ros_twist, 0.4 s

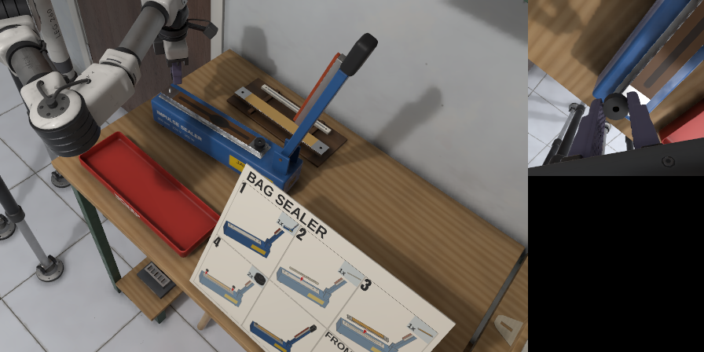R 498 205 937, 0 0 -100, 76 -65 0, 25. Base. Camera 1092 -437 1725, -26 53 -81, 83 55 9

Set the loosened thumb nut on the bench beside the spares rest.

twist: {linear: {x: 0.020, y: 0.125, z: -0.082}, angular: {x: 0.00, y: 0.02, z: -1.39}}
gripper: {position: 0.000}
cmd_vel: {linear: {x: 0.000, y: 0.000}, angular: {z: 0.000}}
